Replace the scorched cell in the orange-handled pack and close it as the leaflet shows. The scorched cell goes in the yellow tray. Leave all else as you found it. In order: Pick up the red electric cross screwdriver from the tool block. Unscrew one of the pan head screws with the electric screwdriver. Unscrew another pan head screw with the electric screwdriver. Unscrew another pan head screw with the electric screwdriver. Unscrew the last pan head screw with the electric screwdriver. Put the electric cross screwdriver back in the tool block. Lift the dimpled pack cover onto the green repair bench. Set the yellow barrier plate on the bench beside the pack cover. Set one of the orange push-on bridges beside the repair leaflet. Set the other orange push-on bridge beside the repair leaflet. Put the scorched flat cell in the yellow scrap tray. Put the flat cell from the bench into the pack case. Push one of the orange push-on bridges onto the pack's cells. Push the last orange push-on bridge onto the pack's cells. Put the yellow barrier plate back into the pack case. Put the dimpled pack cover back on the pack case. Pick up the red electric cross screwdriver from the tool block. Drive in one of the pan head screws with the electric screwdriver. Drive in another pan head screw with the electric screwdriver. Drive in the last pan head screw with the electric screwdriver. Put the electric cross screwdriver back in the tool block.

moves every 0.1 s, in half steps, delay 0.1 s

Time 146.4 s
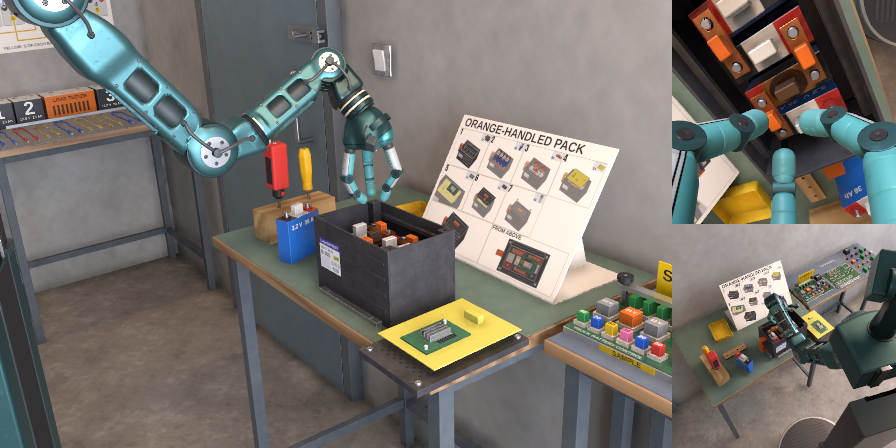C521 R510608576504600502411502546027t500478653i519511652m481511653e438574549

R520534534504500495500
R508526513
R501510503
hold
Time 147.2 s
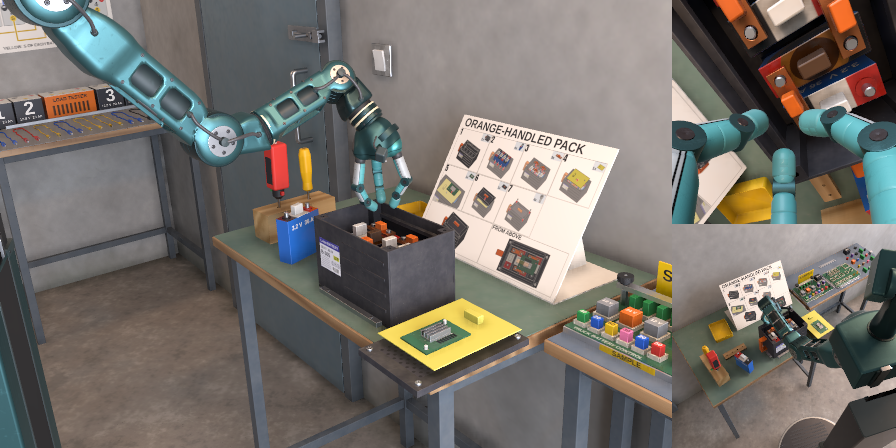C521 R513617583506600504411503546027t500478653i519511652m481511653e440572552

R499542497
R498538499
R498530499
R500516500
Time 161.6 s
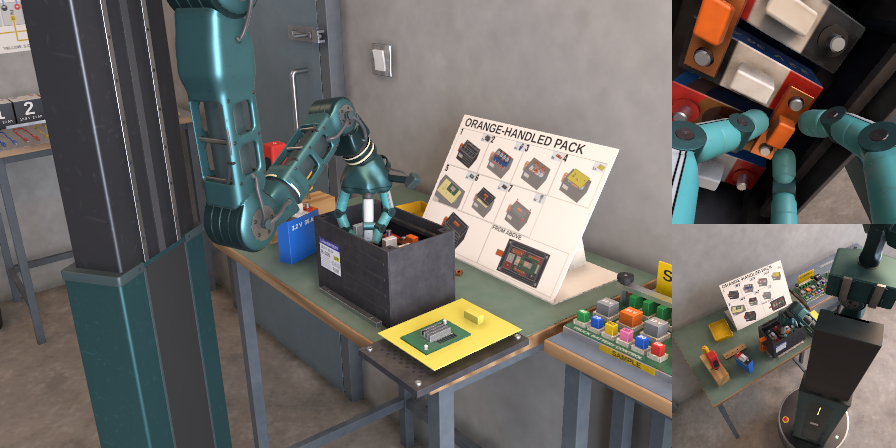C521 R504625562494600496416493446027t500478653i519511652m481511652e457592506

R496500499m504498500
R497500497t500506500i495497500m506497500
R497500497t500500499i494497499m506496499
R495500496i494497499m502499499
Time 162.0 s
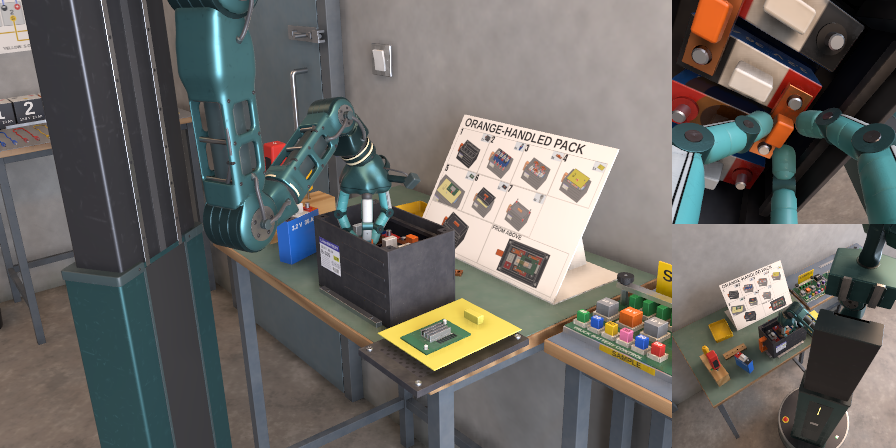C521 R503625562494600496416493446020t500481654i516509653m484509654e456592505

Ri494496499
R494500498i495497499
R496500499t500508497i493496496m507496497
Rt500520490i479488485m522487486
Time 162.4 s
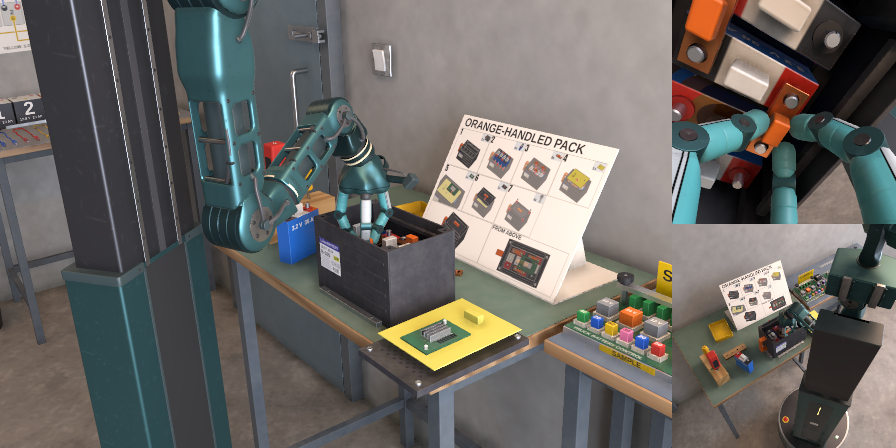C521 R503625562494600496416493446017t500478653i511506653m486508652e456592505

Rt500531482i468482472m534481473
Rt500534478i465480466m532481470
Ri467481468m529483473
Rt500534479i470483471
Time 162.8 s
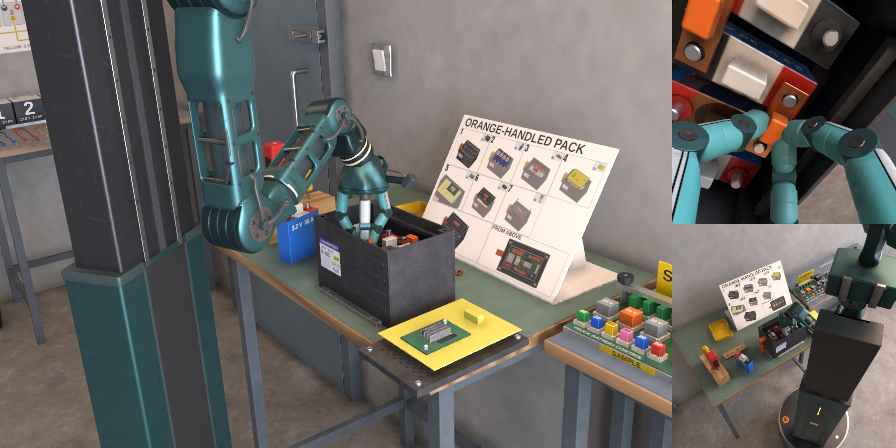C521 R503626562494600496416493446006t500479653i506503650m495503648e456592505

R500496500
R500488500
R500480500
R500474500
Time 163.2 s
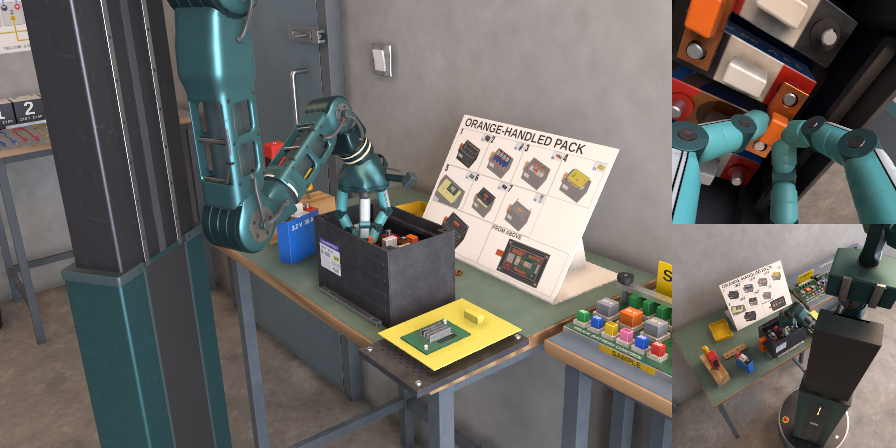C521 R503624562494600496416493446006t500479653i505503649m495503648e456592505

R500454500
R506436500500502500500
R536434506500512500500
R571448510499524502500
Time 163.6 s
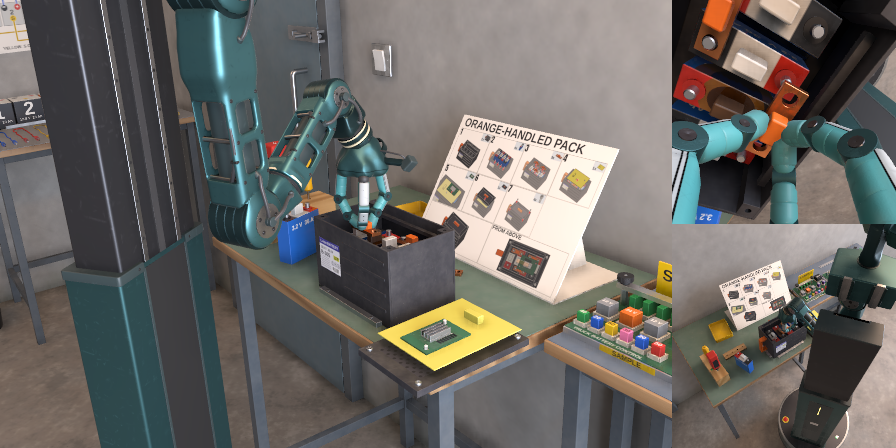C521 R503614562494600497415493447006t500479653i505503649m495503648e461592512

R597466514497532501500
R609480516498534499500
R612490513499528497500
R611498511501522498500
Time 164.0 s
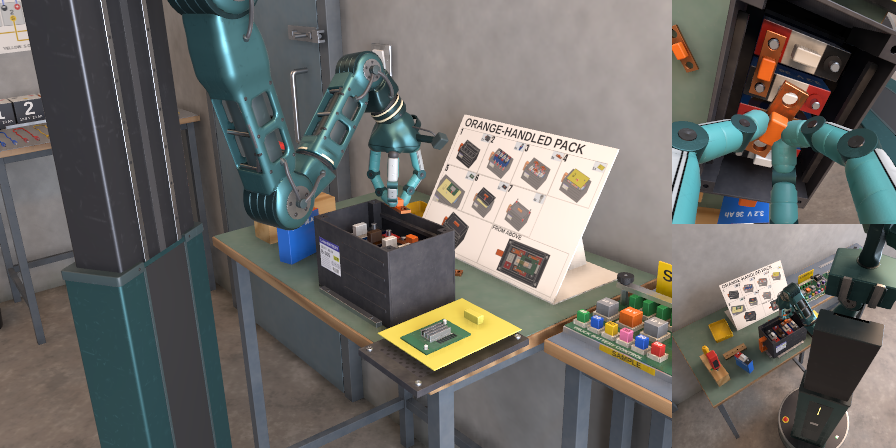C521 R520608564493600497407492464006t500479653i505503649m495503648e472589522

R608512506501516498500
R604528504501514498500
R597550500501516498500
R587568499501520498500
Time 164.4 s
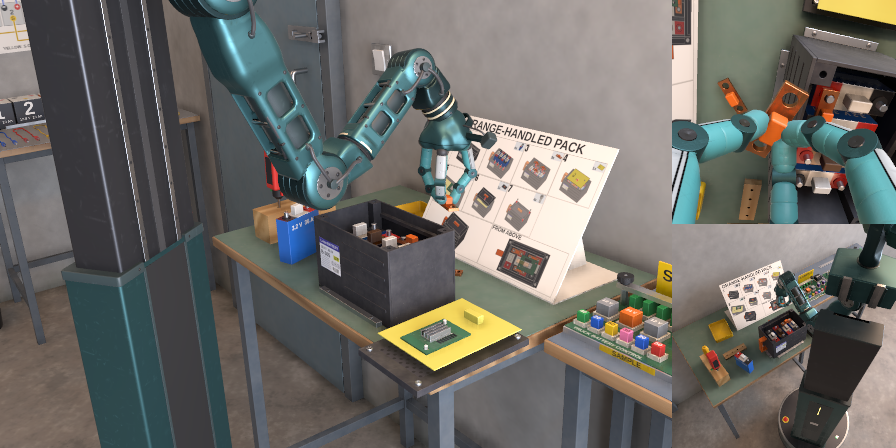C521 R545611566492600498403492478006t500479653i505503649m495503648e487583528

R569586496501522498500
R552596497501520498500
R535604495501514498500
R520608498501508496500
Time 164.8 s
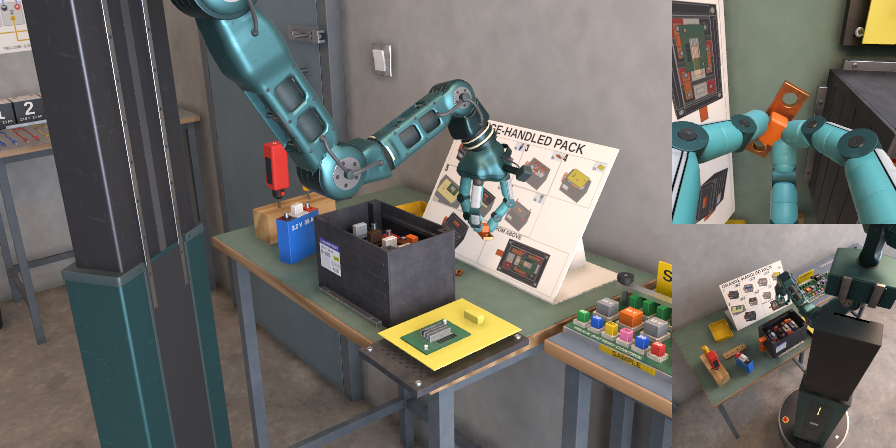C521 R558626565491600499401491491006t500479653i505503649m495503648e491581528

R509602499501504496500
R503590499
R500568500
R497548501
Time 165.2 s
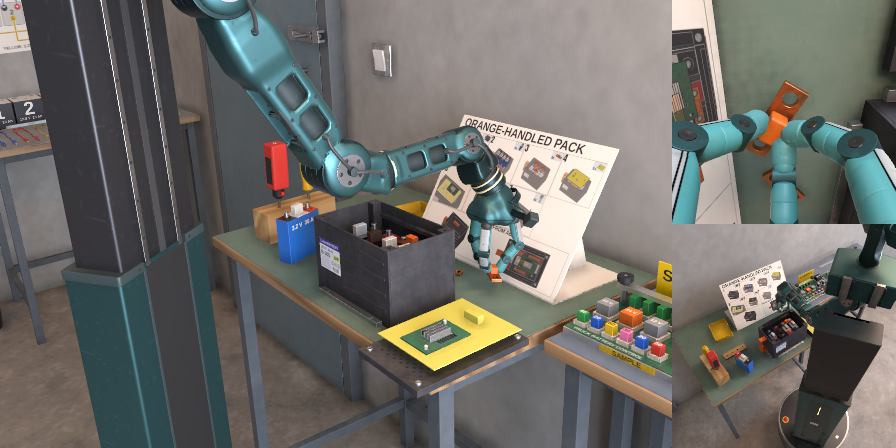C521 R561648564492600499400492495005t500479653i505503649m495503648e493580529

R497526501
hold
hold
hold
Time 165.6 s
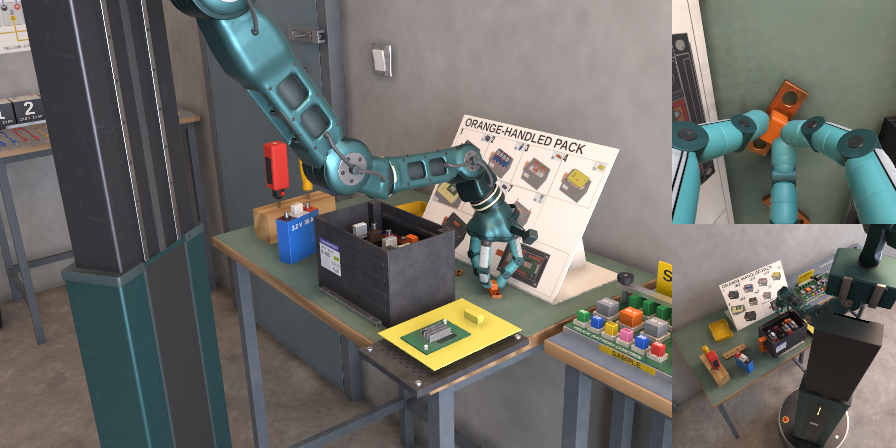C521 R561652565493600500400493495005t500479653i505503649m495503648e493580529

Rt500498498i505503500m494504502
Rt500485498i510506501m489506502
Rt500487497i510506501
R500502500t500485498i512507502m488507502
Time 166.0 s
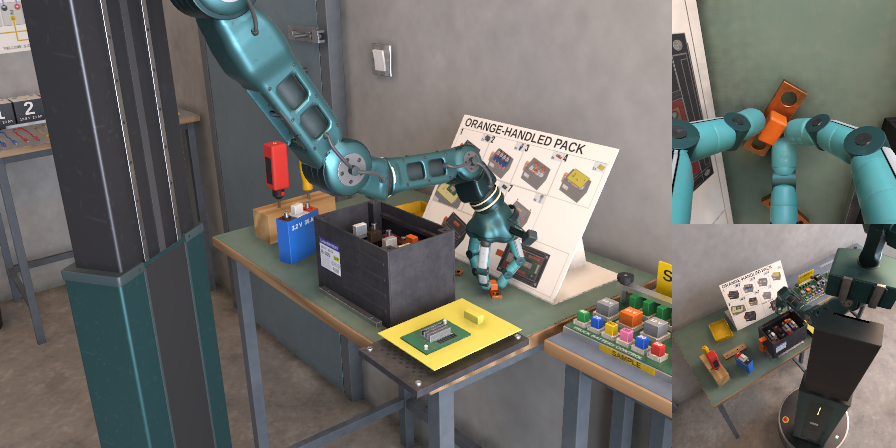C521 R561653564493600500400493495023t500468651i512507650m488507650e493580529

Rt500496501i513508503m487508503
Rt500502502i513507502m487508502
Rt500506503m491505502
Rt500505501i504502500
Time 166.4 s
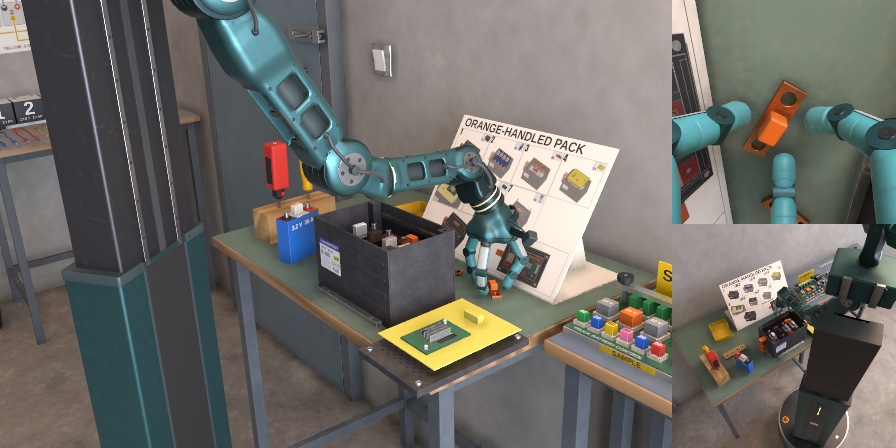C521 R561653564493600500400493495046t500466652i526515652m474515652e493580529

Ri501501500
hold
hold
R500476500t500502500i498499500m503498499
R500450494500502500500t500509497i489493496m513493495
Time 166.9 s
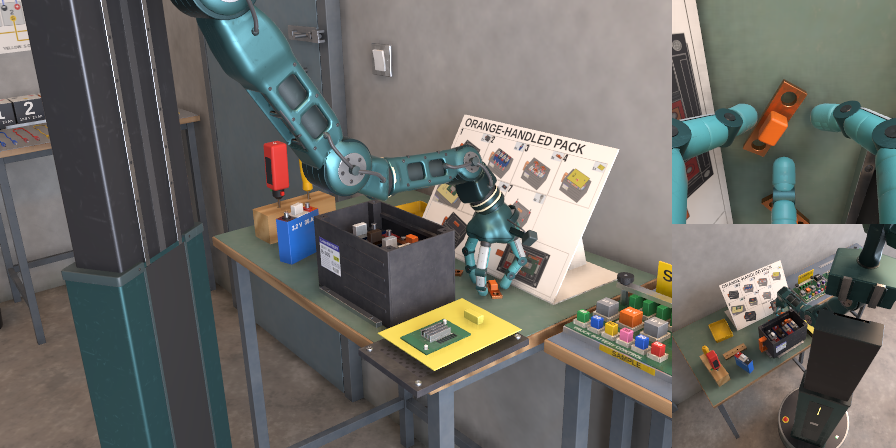C521 R561651564493600500400493495045t500469652i527515652m473516653e493580529

R503436467500508500500t500502499i497498499m504498499
R506436434499514502500t500510497i488493496m512493496
R506440415497518501500t500496502i505503503m494503503
R508442410498518499500i505503502m494503502
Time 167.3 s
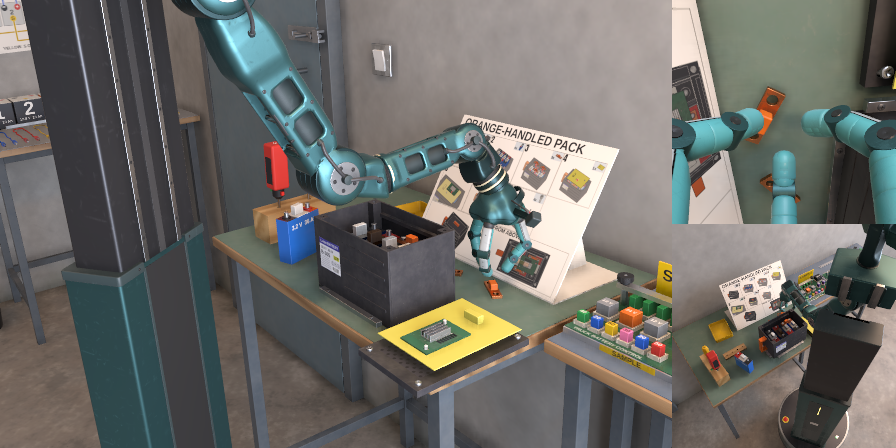C521 R562638554493600500400493504026t500477650i518510650m483510650e490583523

R506446409497518501500
R506448409497520501500
R508448410497520501500
R509448408497520501500
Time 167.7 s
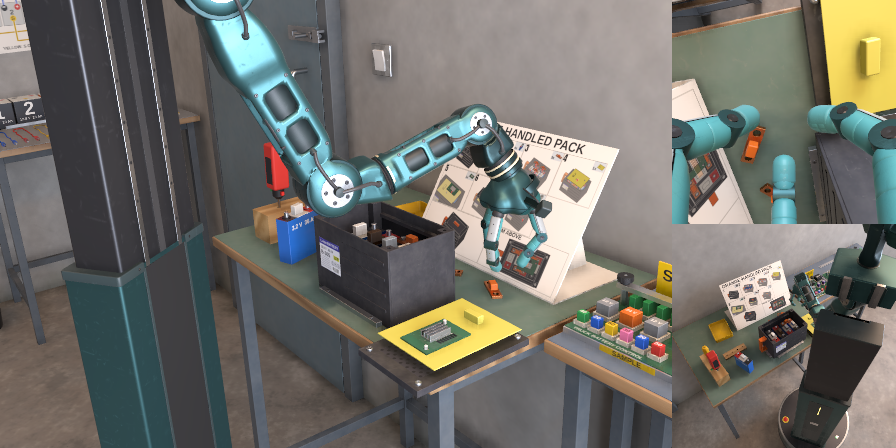C521 R563627535493600500402493518041t500471653i525514652m475514652e489584517

R509448408497520501500
R509448408497520501500
R509448408497518501500
R507450412497518501500
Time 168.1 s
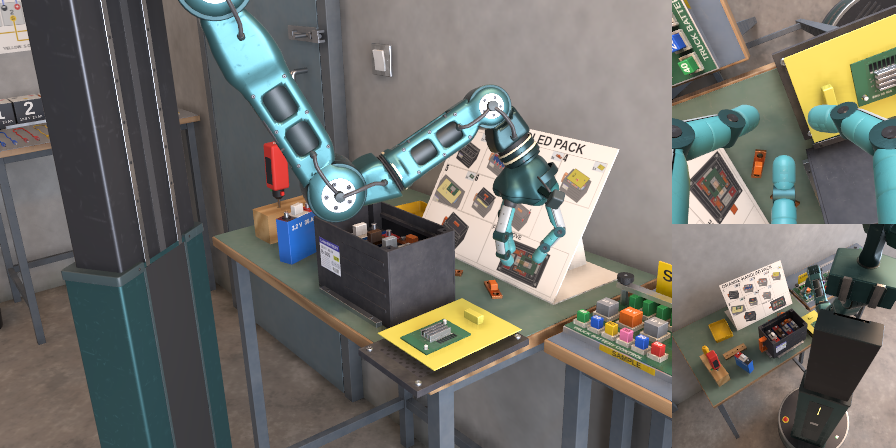C521 R565618518493600501405493530042t500471653i525515652m475515652e491584513

R505458425498516499500
R504468444498512499500
R502482469
R501494490497502501500
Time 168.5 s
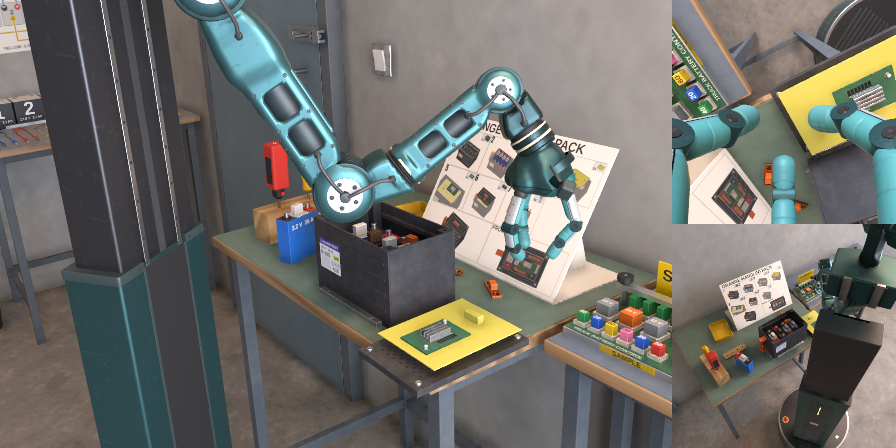C521 R566609503493600501408494539042t500471653i525515652m475515652e496582507

hold
hold
hold
hold
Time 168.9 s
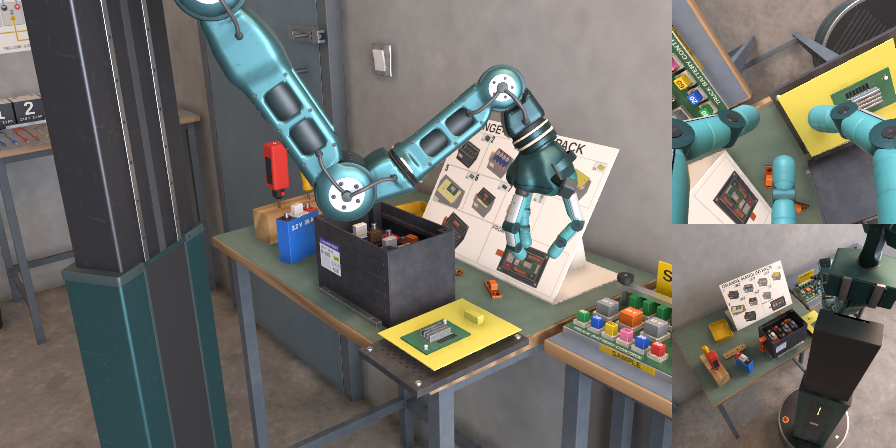C521 R566610504493600500408493540042t500471653i525515652m475515652e496582507

B498500504
B491500514
B481500529
R496498505 B471499544
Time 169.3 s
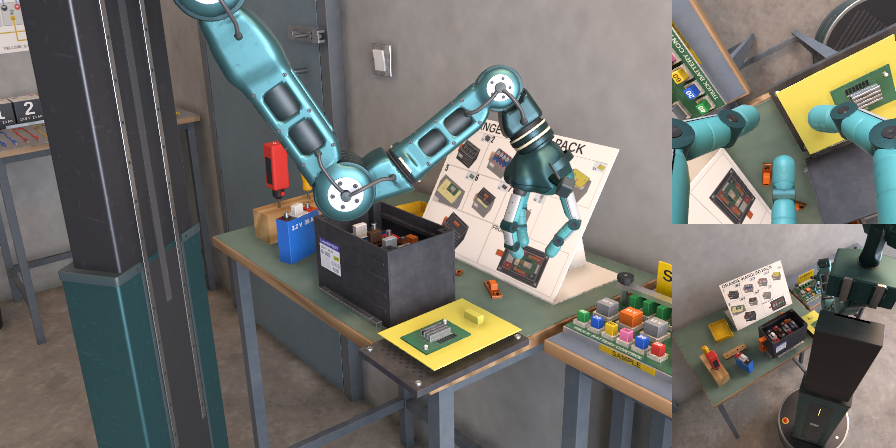C521 R564610509492600500407493536042t500471653i525515652m475515652e493582511

B463498557
B457497567
R495496502 B453497572
B451497574
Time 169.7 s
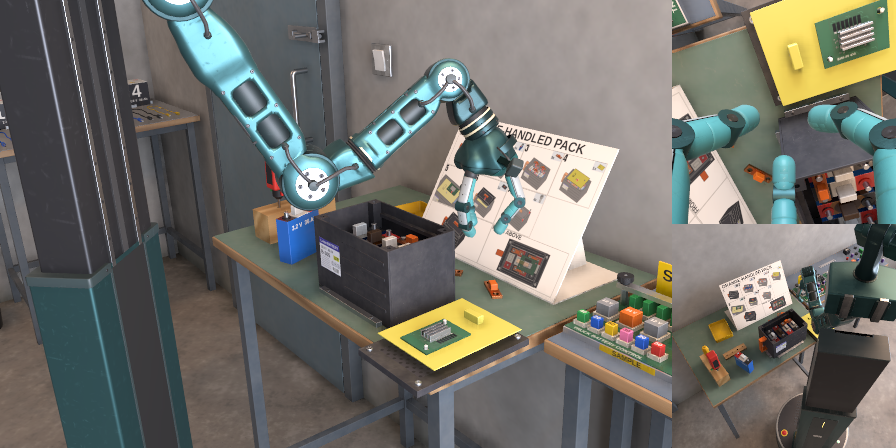C521 R548610534493600498402493521042t500471653i525515652m475515652e481582522

B451497574
B454497571
B459497564
B466498552
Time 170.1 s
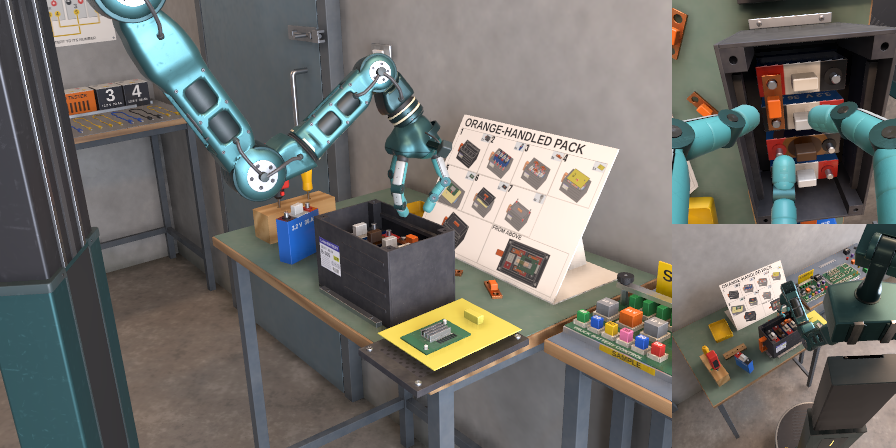C521 R519609565494600496400494498042t500471653i525515652m475515652e454582539

B474499538
B485499522
R508504496
R508504496
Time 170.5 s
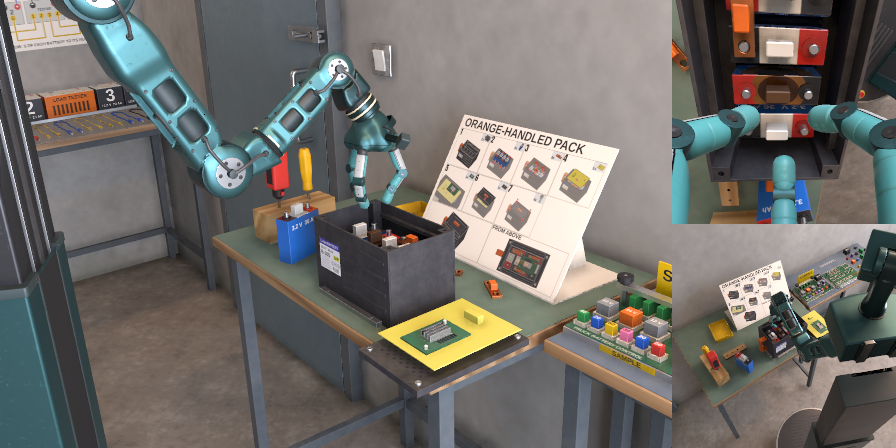C521 R507609573494600496401494491042t500471653i525515652m475515652e445582543

hold
hold
hold
hold
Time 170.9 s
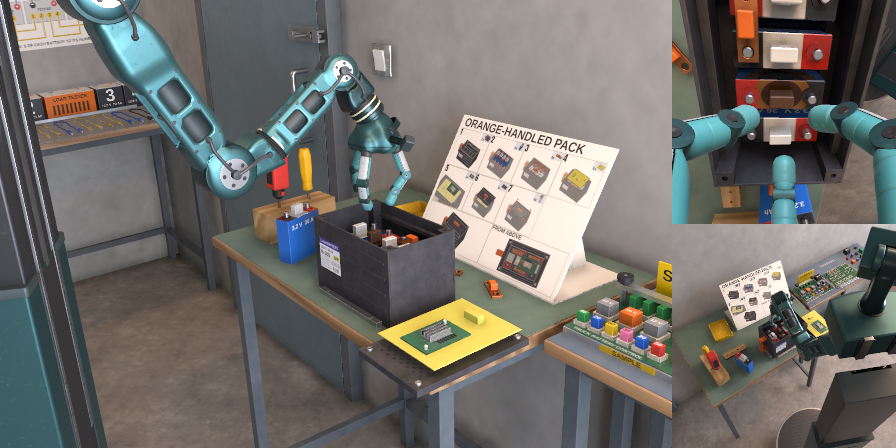C521 R509610573494600496401493491042t500471653i525515652m475515652e445582542

hold
R503500499
hold
hold
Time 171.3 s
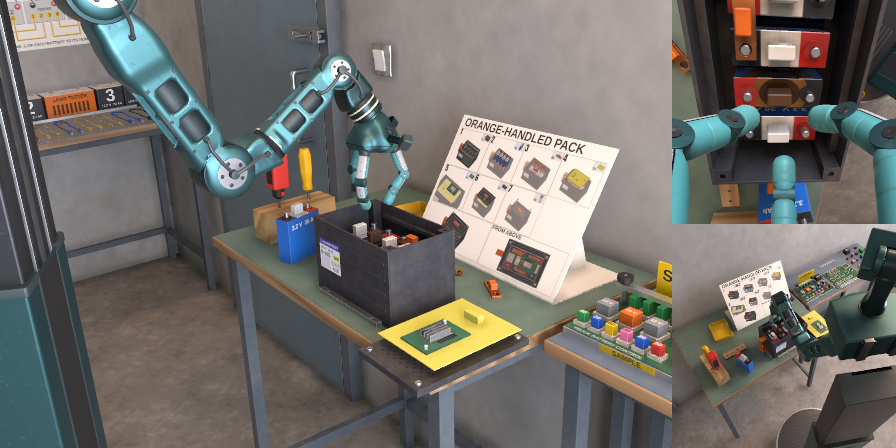C521 R509609573494600496401493491042t500471653i525515652m475515652e445582542

R503502492504504495500t500501500m501500500
R505506485506508489500t500503499i497498499m503498499
R503522486506508489500t500510496i488493495m512493495
R502534494t500503499i497498499m503498499
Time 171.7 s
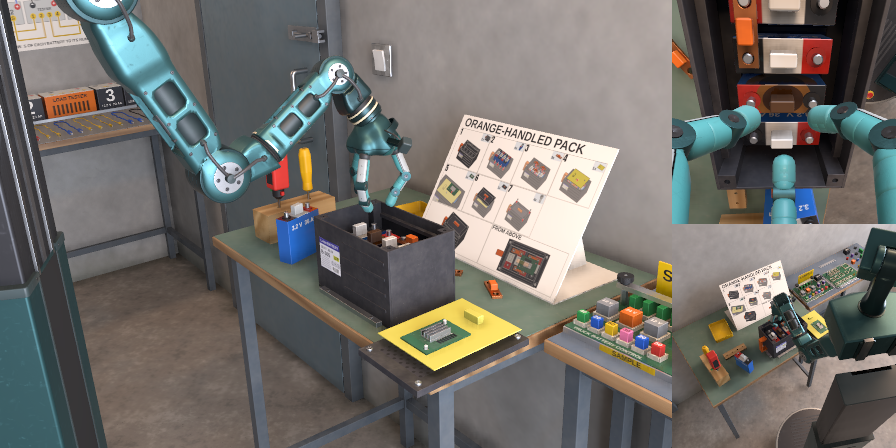C521 R509610571498600499400498494038t500472652i524514652m476514652e444583541

R501528498501502498500t500509497i489494496m511494496
Rt500495502i506503503m494503503
hold
hold
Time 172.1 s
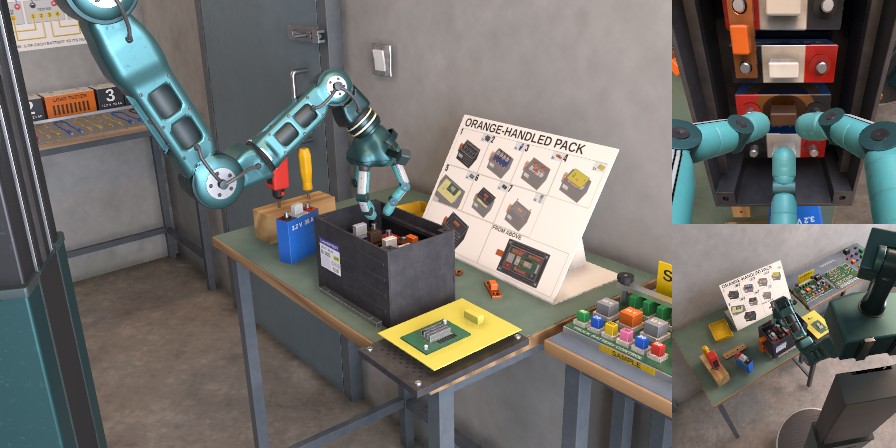C521 R510615570500600500400500496026t500477651i518510650m482510650e441585539

R500518500
R502538501503498499500
R501548498
R501544498
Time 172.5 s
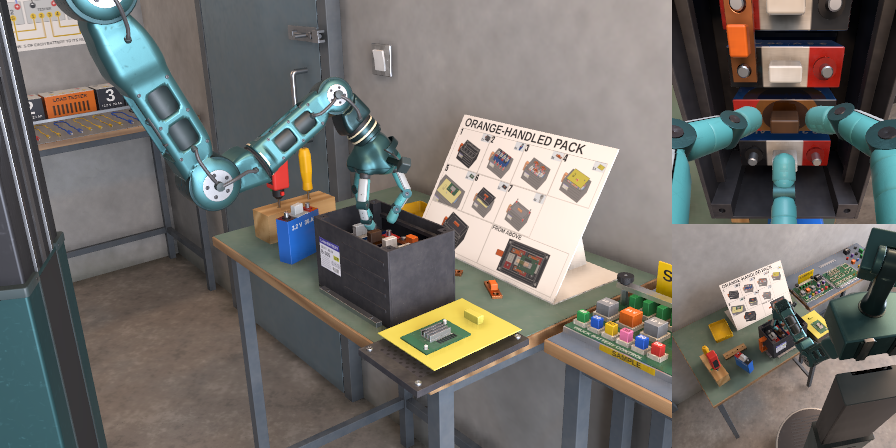C521 R510620571500600500400500495038t500473652i523514652m477514652e440586538

R500538500
R500528500
R500516500
R500506500
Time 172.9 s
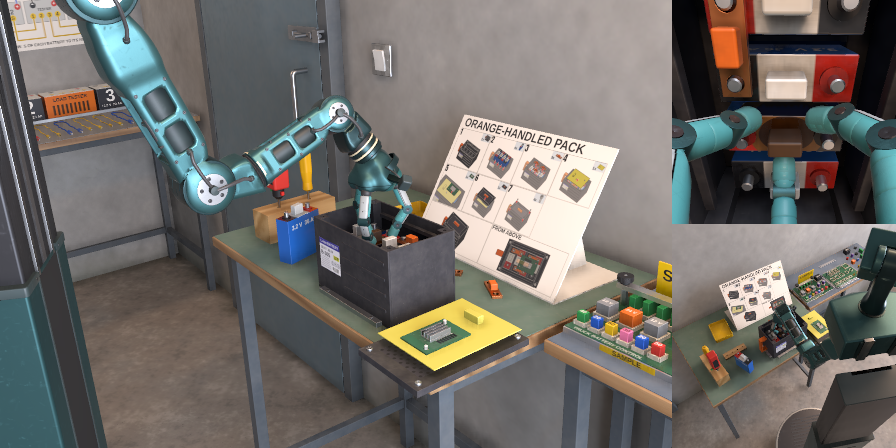C521 R510627571500600501400500495038t500472652i524514652m477514652e438587537

hold
hold
Rt500504500i496498500m504498500
hold
Ri496498500m504498500
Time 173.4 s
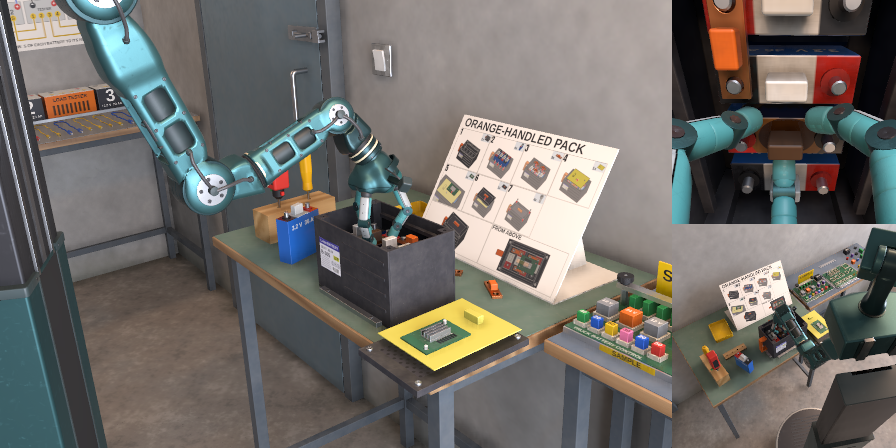C521 R510627571500600501400500495033t500475652i521512652m479512652e437587537

Rt500504500i496498500m504498500
Rt500504500i496498500m504498500
Ri496498500m501500500
Rt500504501i496497500
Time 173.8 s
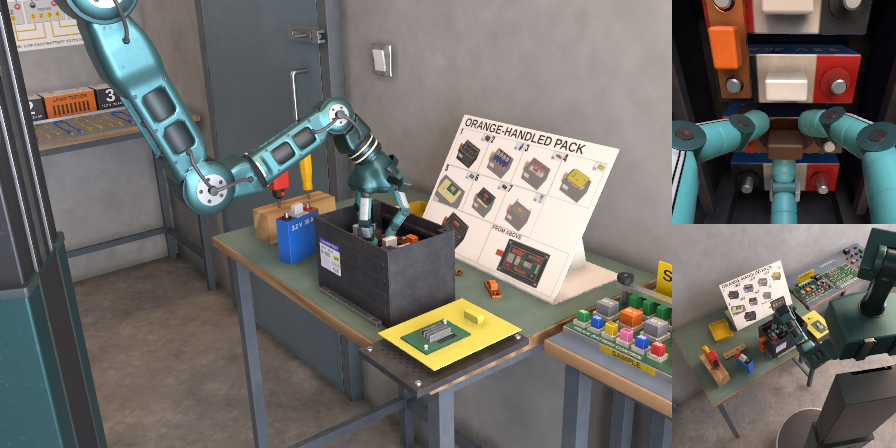C521 R510627571500600501400500495025t500480652i517510652m481511653e437587537

Rt500504500i496497500
Rt500504500i496497500
Rt500505500i495497500
Rt500505500i495497500
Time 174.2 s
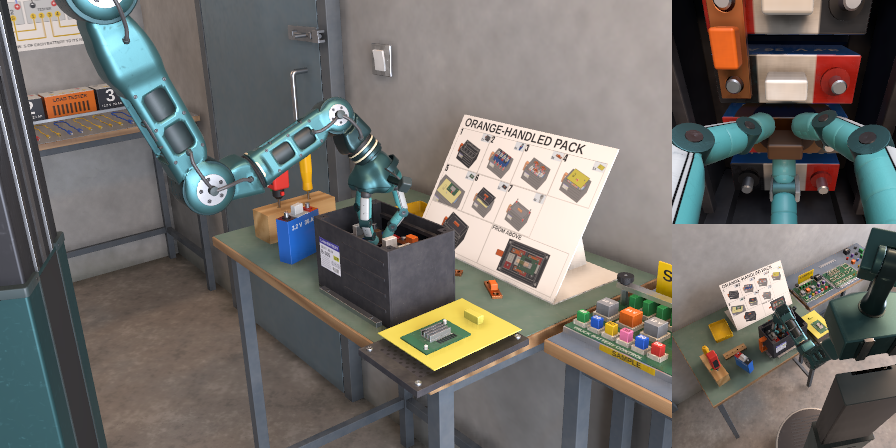C521 R510627571500600501400500495020t500484652i513508653m480511653e437587537

Rt500505500i495497500
Rt500505500i495497500
Rt500505500i500500499
Rt500505500
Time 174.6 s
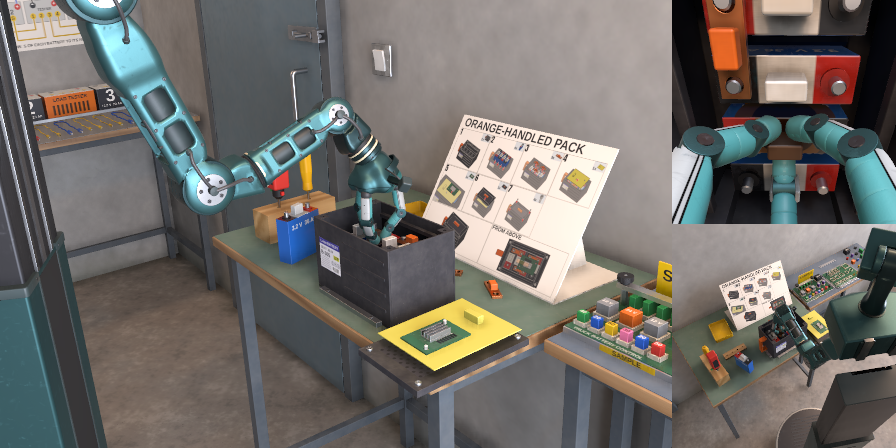C521 R510627570500600501400500495013t500490653i509505653m480512653e437587537

Rt500506499
Rt500507496i490494495m510495496
Rt500518488i475486484m524486486
Rt500527480i465480470m536479473
Rt500527480i467481470m536479472
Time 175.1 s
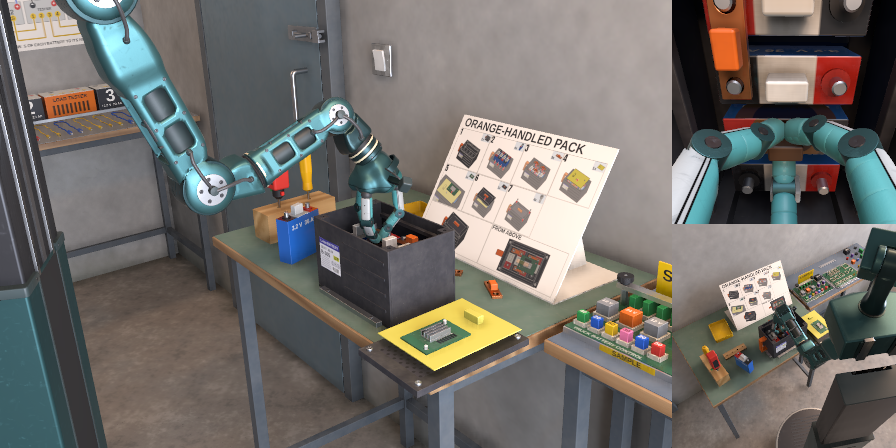C521 R510627571500600501400500495006t500494651i505503651m481511652e437587537

R500490500t500521486i474485478m529483480
R500476500t500520487i475485480m528484482
R502452501t500521486i473485478m530483480
R500430500t500524483i470483474m533481476
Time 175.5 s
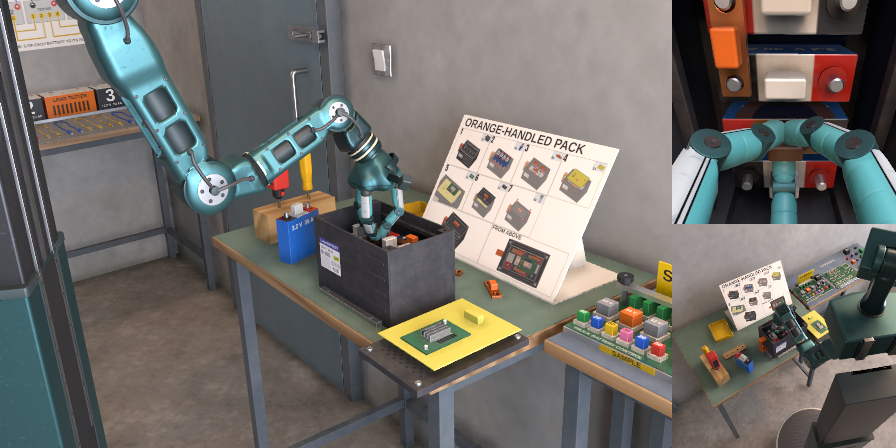C521 R510625570500600500400500495006t500494651i505503651m481511652e437587537

R500410500t500526480i467481469m536479472
R500402500t500528479i466480467m538478470
R500398500
R500402500
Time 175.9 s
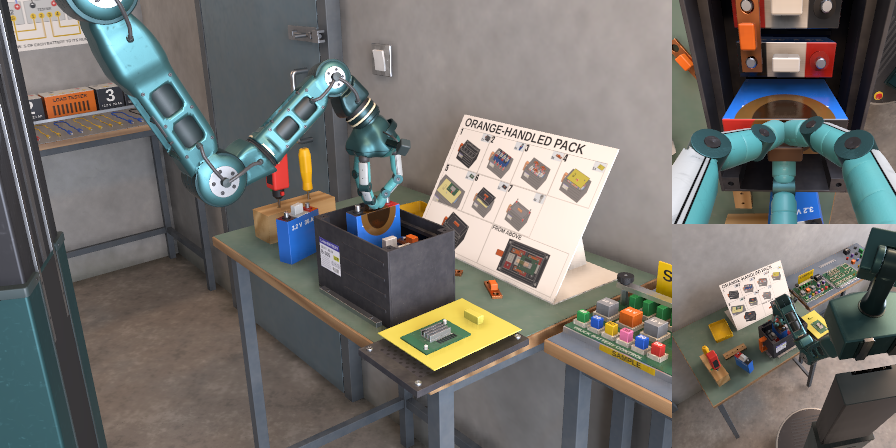C521 R510606571501600501400501495005t500494651i505503651m482511652e444583541

R501402503t500527479
R502402507500502500500
R503414516500504500500
R503436528499506502500
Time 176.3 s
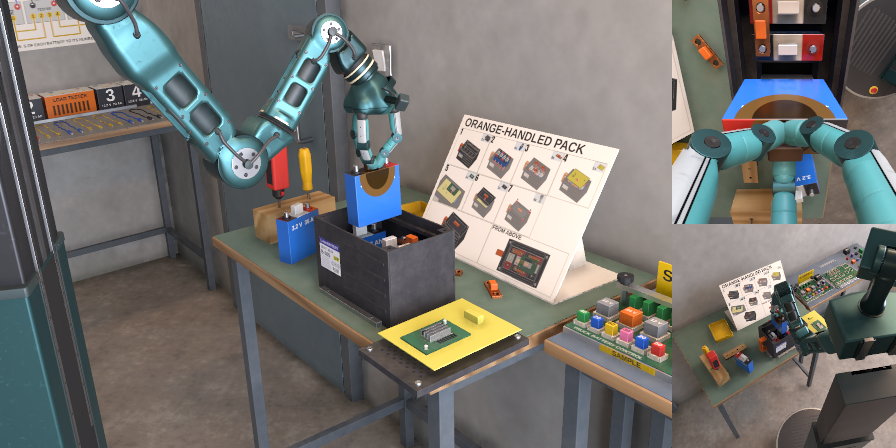C521 R510589571501600501400501496005t500494651i505503651m482511652e451579545

R503460528499506502500
R502480518
hold
hold
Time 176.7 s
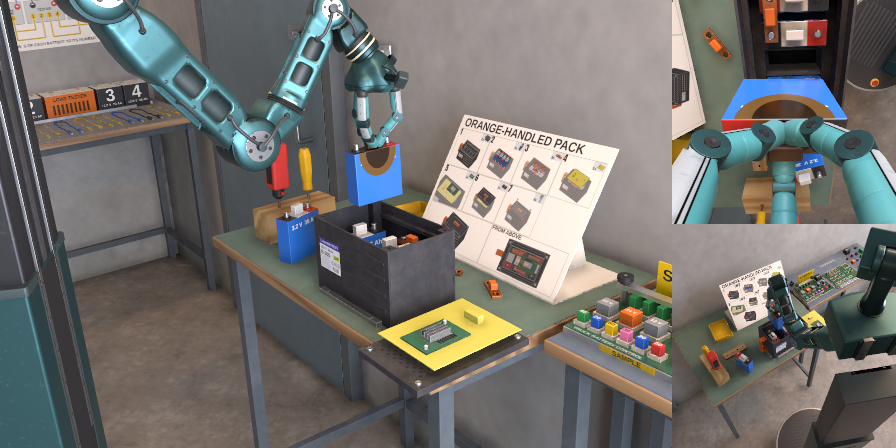C521 R511583576500600500400500499005t500494651i505503651m482511652e456574551

hold
hold
B501500501
B507500506
